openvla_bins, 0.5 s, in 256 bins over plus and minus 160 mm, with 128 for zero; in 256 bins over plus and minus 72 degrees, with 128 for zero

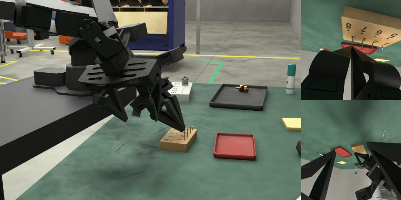R -20 26 779, 40 73 56, -84 4 54, 66. L 66 55 911, 67 73 -9, 40 -26 88, 1. Camera 1162, -1 -97 -26

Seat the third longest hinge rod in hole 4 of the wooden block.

128 128 128 128 128 128 255 128 130 128 128 128 128 0
